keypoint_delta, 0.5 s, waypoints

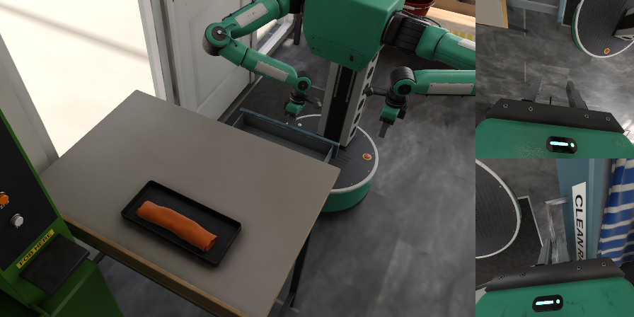R 222 1226 1263, -16 95 -27, -46 -31 -83, 12. L 518 1031 1056, -1 100 0, 50 1 86, 50. Base. Camera 1941, 0 75 66, 100 0 0

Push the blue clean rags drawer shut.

R460510430473481449486481471 L500500500 B500500500
